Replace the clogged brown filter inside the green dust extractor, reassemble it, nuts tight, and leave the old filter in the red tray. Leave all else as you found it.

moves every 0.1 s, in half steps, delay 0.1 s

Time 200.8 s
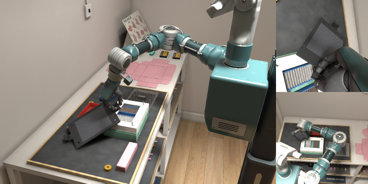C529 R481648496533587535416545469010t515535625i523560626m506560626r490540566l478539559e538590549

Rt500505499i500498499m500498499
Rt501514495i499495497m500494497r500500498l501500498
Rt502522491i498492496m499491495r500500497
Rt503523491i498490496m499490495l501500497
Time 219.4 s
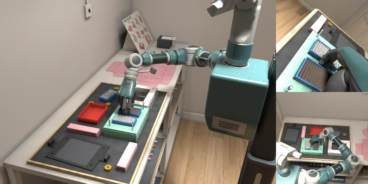C529 R494665514500600500472500404056t515512624i524582625m506582625r490541566l479539559e572619567

Rt500505500i500495500m500495500
Rt500499500i499500500m500499500
Rt500504500i499498500m500499500r500500499
Rt500509499i499495500m500497499r500500497l500501498
Rt501514499i500493500m500494499l501500497
Rr500500497l501501497
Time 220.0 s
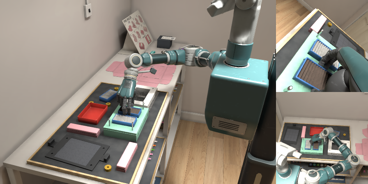C529 R494665514500600500472500404050t515515624i523580625m506580625r490541564l478539558e572619567

R500494497t501513498i500492499m500493499r500500497l501501498
R500486497l500500498
R502480496r500500497l500500498
R503476497l500500498
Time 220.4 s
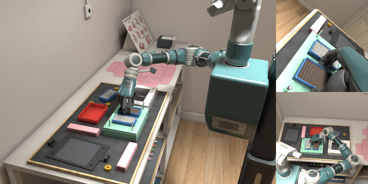C529 R494663514500600500472500404049t515515624i524579625m507580625r490541561l479540555e572618567

R501470499r500500497l500501498
R501470499
R500482497r499501497l500501498
R500494497
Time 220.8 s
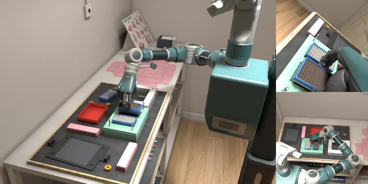C529 R494658514500600500472500404049t515515624i524579625m507579625r491541558l479541553e572616567

hold
hold
R494490500500508500500r500502499l500501499
R484478501500516500500
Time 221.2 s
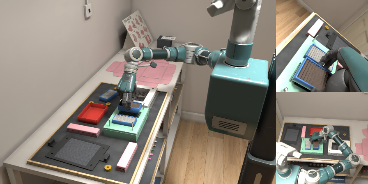C529 R493657515500600500470500405049t515515624i524579625m507579625r490542556l478541551e572616567

R473468503501528501500
R463466505501538501500
R452476510500550500500e490480501
R442488511500560500500
